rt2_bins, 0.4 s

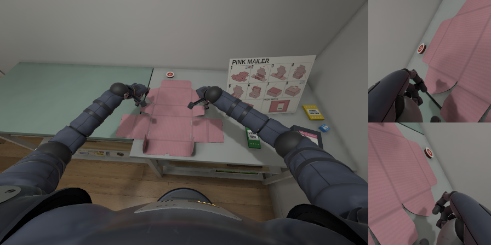R 638 -69 856, 17 -18 -97, 89 44 8, 31, tips 18 15 107, 16 79 107, 6 44 74, -10 40 66, -21 39 59. L 637 272 855, 18 17 -97, -90 43 -9, 31, tips 19 -15 107, 16 -78 108, 6 -44 74, -10 -40 66, -21 -39 59. Base. Head 4 58. Camera 119 4 1458, 53 3 -85, 6 -100 0

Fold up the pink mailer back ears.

0 127 138 126 130 130 133 173 127 129 129 128 128 128 128 128 128 128 128 128 128 128 128 126 131 122 126 131 116 173 128 127 129 128 128 128 128 128 128 128 128 128 128 128 128 128 128 128 128 128
